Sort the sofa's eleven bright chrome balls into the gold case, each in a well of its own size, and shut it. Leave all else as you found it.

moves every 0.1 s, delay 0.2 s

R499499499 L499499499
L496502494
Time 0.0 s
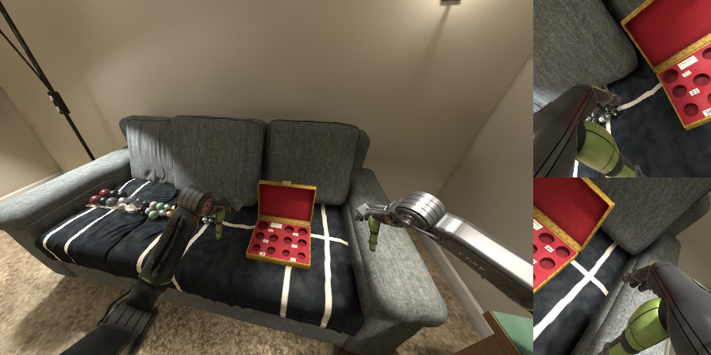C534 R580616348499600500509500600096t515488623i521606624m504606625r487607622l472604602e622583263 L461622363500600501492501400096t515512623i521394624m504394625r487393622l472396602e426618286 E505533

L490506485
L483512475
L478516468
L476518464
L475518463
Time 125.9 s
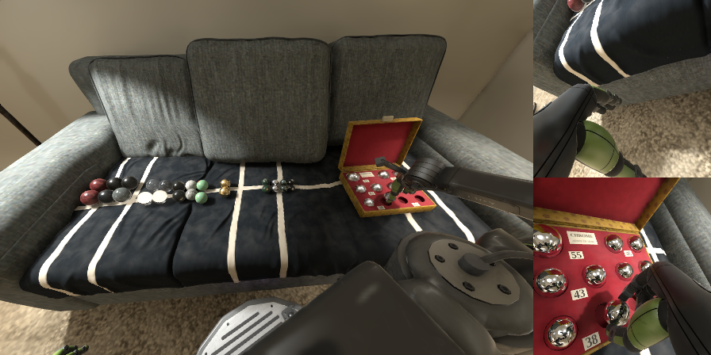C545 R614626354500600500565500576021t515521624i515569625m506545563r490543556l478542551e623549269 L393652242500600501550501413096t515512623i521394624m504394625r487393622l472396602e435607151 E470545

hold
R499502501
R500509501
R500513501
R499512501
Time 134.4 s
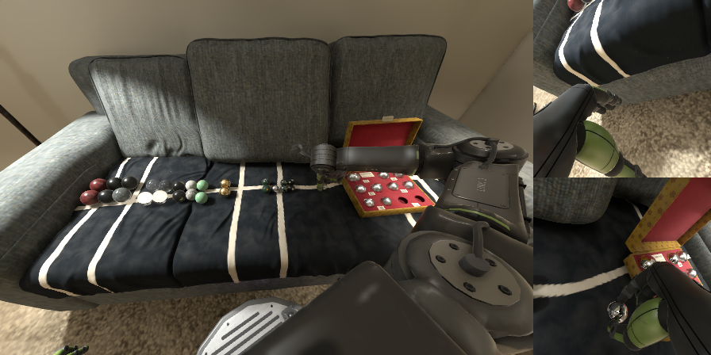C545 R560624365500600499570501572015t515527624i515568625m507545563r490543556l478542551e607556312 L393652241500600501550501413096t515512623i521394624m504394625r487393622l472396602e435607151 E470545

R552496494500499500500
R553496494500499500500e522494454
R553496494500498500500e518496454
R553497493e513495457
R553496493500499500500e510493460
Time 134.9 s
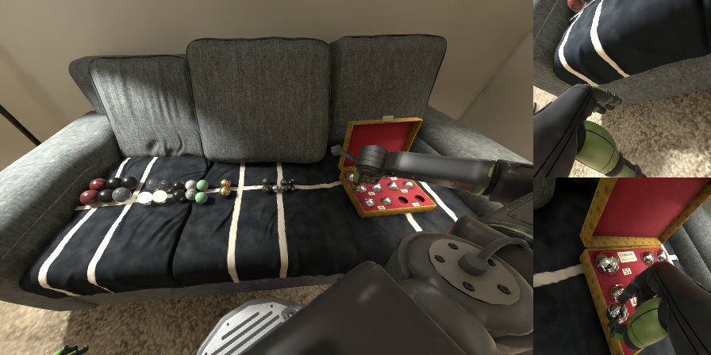C545 R589622361500600500567500574015t515526624i515568625m507545563r490543556l478542551e620552287 L393652242500600501550501413096t515512623i521394624m504394625r487393622l472396602e435607151 E470545

R552496494500498500500e507495463
R553497494
R551502493500499499500
R547507494500499499500
R537512496e501501489
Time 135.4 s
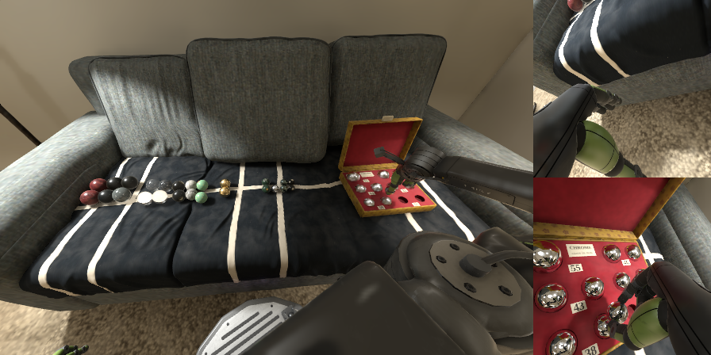C545 R618622357500600500565500576015t515526624i515568625m507545563r490543556l478542551e623549269 L393651242500600501550501413096t515512623i521394624m504394625r487393622l472396602e435607151 E470545

R525512497
R512507498
R503502499
hold
hold
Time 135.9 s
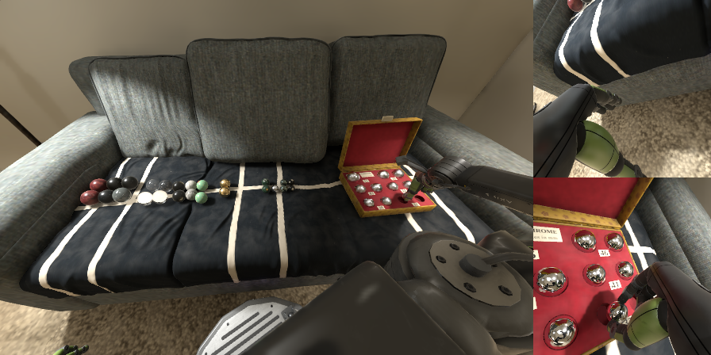C545 R631627355500600500565500576015t515526624i515568625m507545563r490543556l478542551e623549267 L393652242500600501550501413096t515512623i521394624m504394625r487393622l472396602e435607151 E470545

hold
hold
R498498501
hold
R498498501
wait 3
R500505501
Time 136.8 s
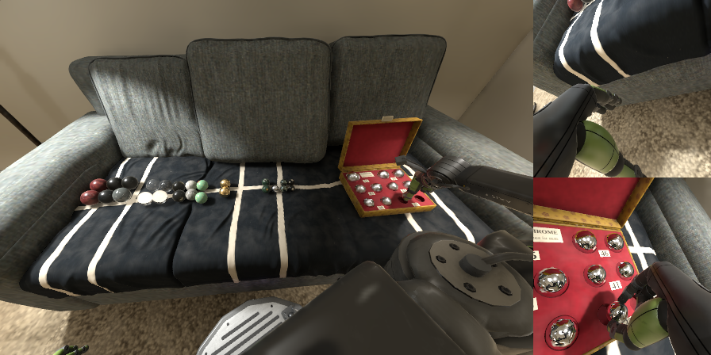C545 R630627356500600500565500576015t515526624i515568625m507545563r490543556l478542551e623549267 L393652242500600501550501413096t515512623i521394624m504394625r487393622l472396602e435607151 E470545

R500512501
R500513501
R500509501t500510498i502490498
R499504501t500503499i501497499
Rt500499500i500501500
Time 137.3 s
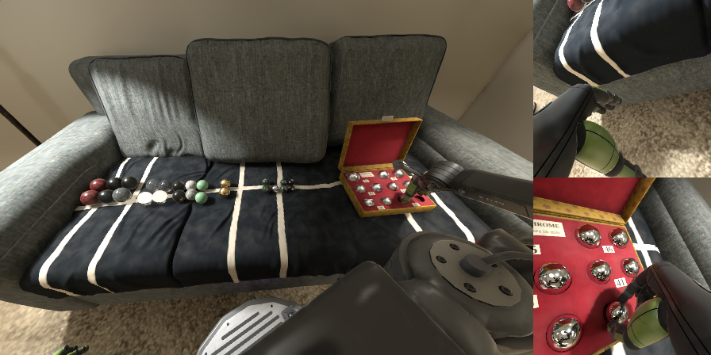C545 R631632356500600500565500576015t515526624i515568625m507545563r490543556l478542551e623550270 L393652242500600501550501413096t515512623i521394624m504394625r487393622l472396602e435607151 E470545

Rt500497500i499503500
hold
Ri500503500
hold
Ri500503500
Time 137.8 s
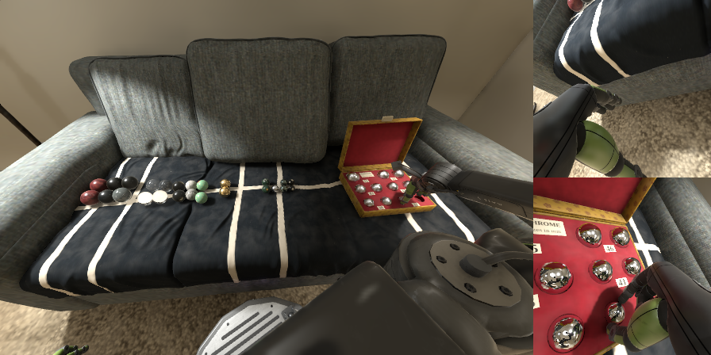C545 R630632356500600500565500576019t515523624i515569625m507545563r490543556l478542551e623550270 L393652242500600501550501413096t515512623i521394624m504394625r487393622l472396602e435607151 E470545

hold
Ri500503501
hold
R499498500i500503501
R496488501
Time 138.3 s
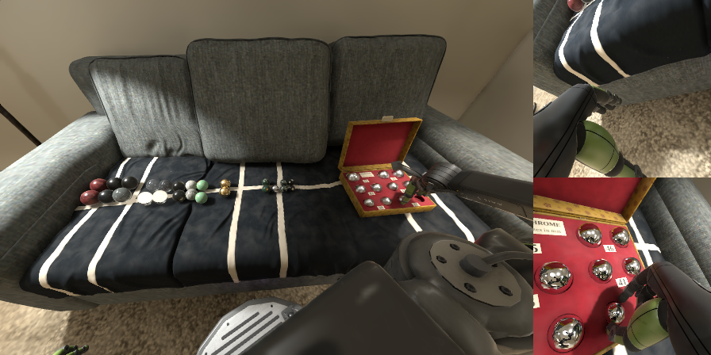C545 R631632356500600500565500576020t515523624i515571625m507545563r490543556l478542551e623550270 L393652242500600501550501413096t515512623i521394624m504394625r487393622l472396602e435607151 E470545

R490476502500499500500i500501500m500500501
R475474504t500499500i500499500m500499505r500498503l500499501e500499497
R460480507500499500500t500497500i500501500m500499506r500498507l501498505e500502504
R451490510500497500500m500500506r500499505l500499504e499503514
R448498510500496500500m500500506r500500503l501499506e497504523
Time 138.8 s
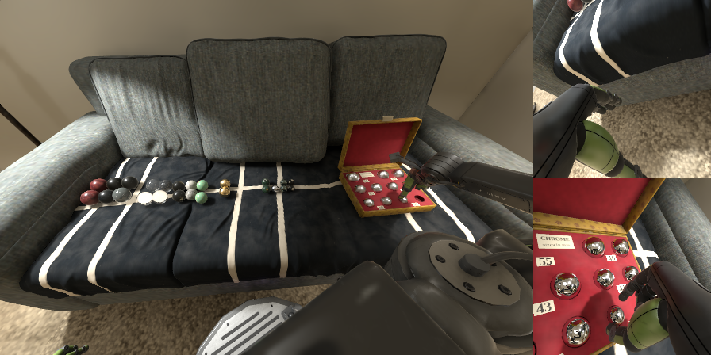C545 R620623358500600500564500577021t515522624i515573626m507544567r490541559l478540552e623549270 L393652242500600501550501413096t515512623i521394624m504394625r487393622l472396602e435607151 E470545

R446502510500497500500m500499505r500500502e496505528
R446502510500497500500m500499504l501499504e494506531
R447502510500497500500r500500502l500500502e491506535
R448503510500498500500r500500502e490507536
R447502510500497500500r500500502
